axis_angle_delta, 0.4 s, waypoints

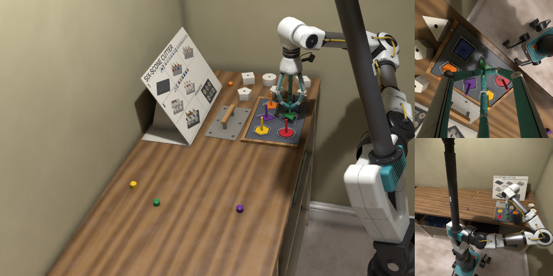R 506 -301 80, 0 0 -100, -41 91 0, 5, tips 0 -9 199, 8 4 199, -7 4 199. Base. Camera -120 1110 1074, 47 -66 -59, -84 -53 -7

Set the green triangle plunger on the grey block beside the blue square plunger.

position: 0.0 0.2 0.0; rotation: 0.10 -0.26 -0.96 0.1; gripper: 0.0; thumb: 0.0 0.3 -0.1; index: -0.4 -0.2 -0.2; middle: 0.5 -0.3 -0.2
base: 0.0 0.0 0.0
